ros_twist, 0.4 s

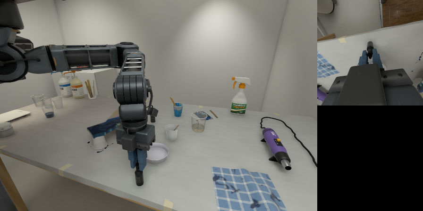R 315 -450 79, -1 0 -100, 0 100 0, 17. Camera 16 -635 397, 87 34 -37, 35 -94 -3

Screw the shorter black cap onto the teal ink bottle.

twist: {linear: {x: -0.001, y: 0.001, z: -0.020}, angular: {x: 0.00, y: 0.00, z: 0.00}}
gripper: {position: 0.000}
